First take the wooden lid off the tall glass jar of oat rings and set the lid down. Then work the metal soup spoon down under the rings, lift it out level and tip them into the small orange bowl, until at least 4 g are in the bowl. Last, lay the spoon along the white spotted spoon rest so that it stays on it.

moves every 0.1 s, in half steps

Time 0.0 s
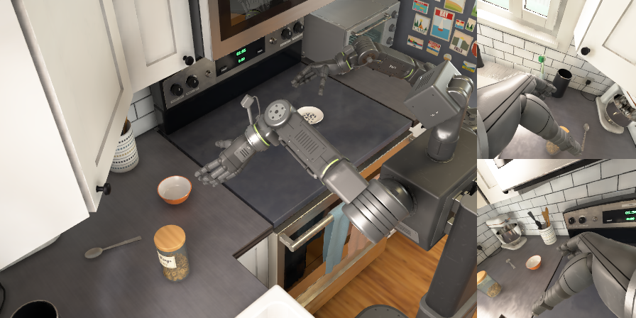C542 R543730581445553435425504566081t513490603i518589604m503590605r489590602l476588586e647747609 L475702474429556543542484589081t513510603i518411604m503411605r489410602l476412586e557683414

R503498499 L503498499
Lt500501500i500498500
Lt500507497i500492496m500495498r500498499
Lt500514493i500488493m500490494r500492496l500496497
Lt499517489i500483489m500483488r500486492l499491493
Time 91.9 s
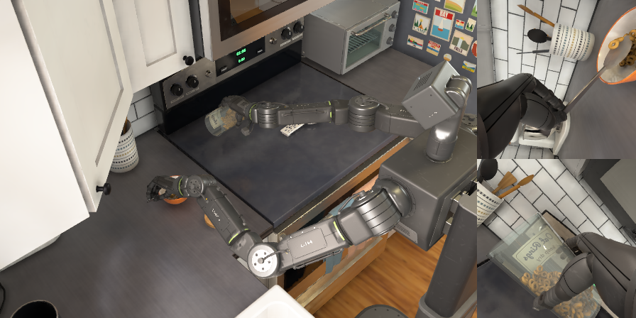C542 R480775607462582544441442556076t513494604i517584605m503582607r489583603l477589585e587749571 L422792529436576488555535425000t514467604i518457606m504458604r490460601l477460592e509781459

hold
hold
hold
R504498500 L502494496505504504500
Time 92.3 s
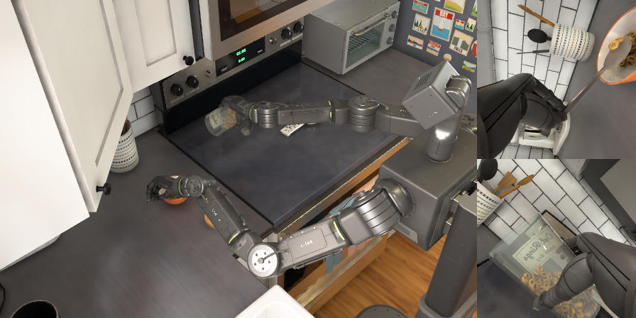C542 R480775607462582544441442556076t513494604i517584605m503582607r489583603l477589585e587749571 L422792529435576488555536425000t513467604i518457606m504458604r490460601l477460592e509781459

R504500500498500499500 L498492495511508510500
R504500502 L495490491521512517500
R503500499 L493488488531518524500
L491488487536522526500
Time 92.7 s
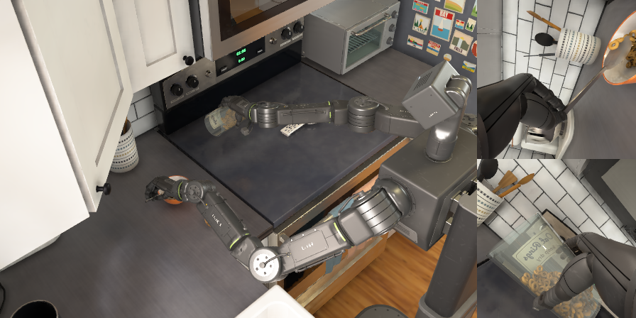C542 R479775607462582543440443557076t513494604i517584605m503582607r489583603l477589585e587749570 L420790528430572498549545425000t513468604i518457606m504458604r490460601l477460592e510782455

L489486486539524530500
L491486487539524530500
L495484491539522530500
L503482499539524530500
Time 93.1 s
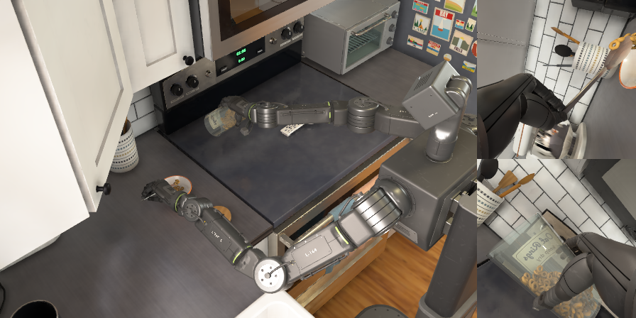C542 R479775607462582543440443557076t513494604i517584605m503582607r489583603l477589585e586749569 L418788527421558520531566431000t513468604i518457606m504458604r490460601l477460592e513786450

L511474510537524529500
L528462529536524531500
R507496499 L545450549534522530500
L561438566532522531500
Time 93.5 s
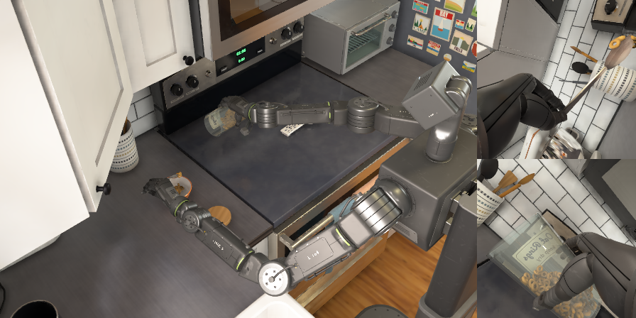C542 R479775607462582543440443557076t513494604i517584605m503582607r489583603l477589585e586749569 L420783531417540540512581443000t513468604i518457606m504458604r490460601l477460592e516790452

L571430577532522531500
L575426583532524531500
L578426587532524531500t502475488m500503498r501504498
L578430587530522530500
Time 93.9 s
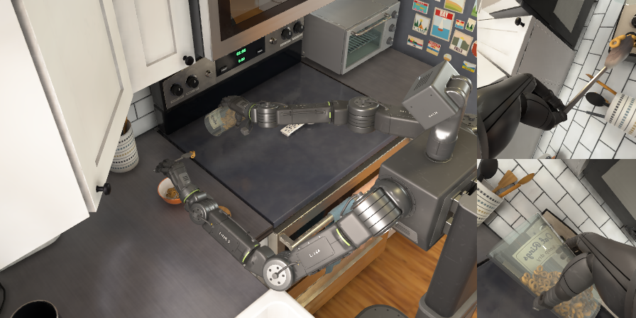C542 R479775607462582543440443557076t513494604i517584605m503582607r489583603l477589585e587749569 L431772544418519554492590456000t513468604i518457606m504458604r490460601l477460592e519794460

L577438584525520530500
L574454581512516526500
L571470577500510522500
L567484573489506519500
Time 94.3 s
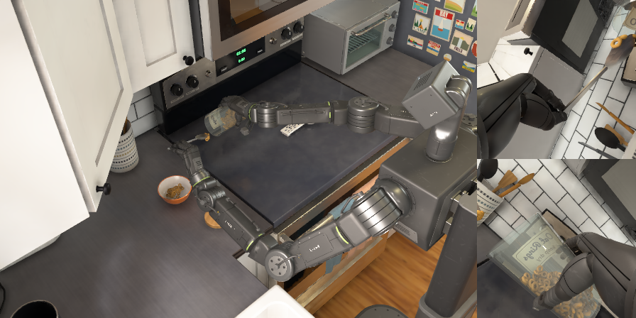C542 R479775607462582543440443557076t513494604i517584605m503582607r489583603l477589585e586749569 L442764557422503562475591466000t513468604i518457606m504457604r490460602l477460592e521796469

L562494568485502517500
L562502568484502514500
L561508567488500512500
L559512562
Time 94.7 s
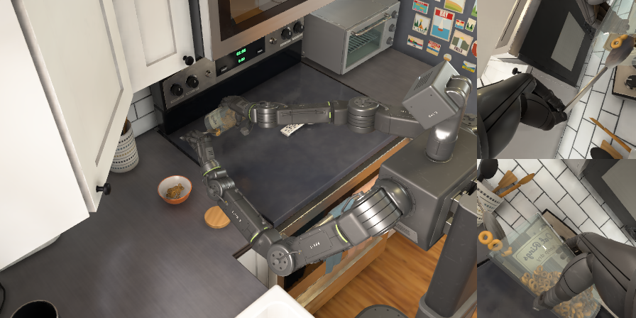C542 R479775607462582543440443557076t513494604i517584605m503582607r489583603l477589585e586749569 L450764568422501563468585459000t513468604i518457606m504457604r490460602l477460592e523797474

L552512557496500505500
L547514550
L542514545501502498500
L540514542
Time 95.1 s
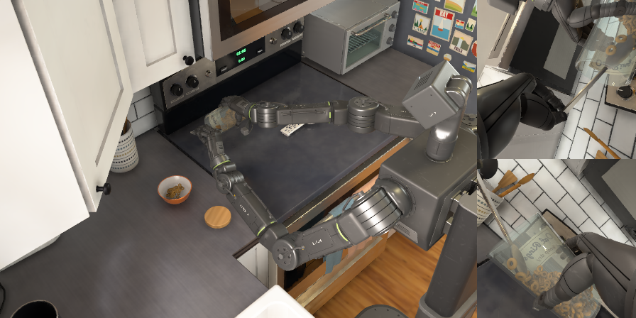C542 R479775607462582543440443557076t513494604i517584605m503582607r489583603l477589585e586749569 L457766576422501563467584457000t513468604i518457606m504457604r490460602l477460592e527799480

L538514541504500495500
L540514542504500495500
L539514539504500495500
L534512535504500495500
